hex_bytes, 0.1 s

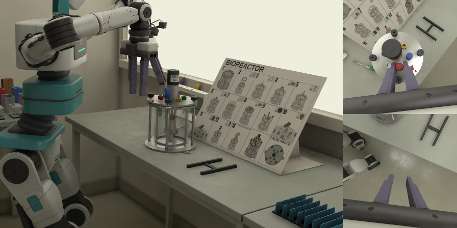R -98 327 1612, 0 100 0, 75 0 -66, 36. L -25 336 1918, 39 92 -6, -14 0 -99, 20. Base. Camera 607, 1 24 97, 100 -4 0

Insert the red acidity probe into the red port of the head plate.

800800800800800800B807C37FF898800800800FFF800800800
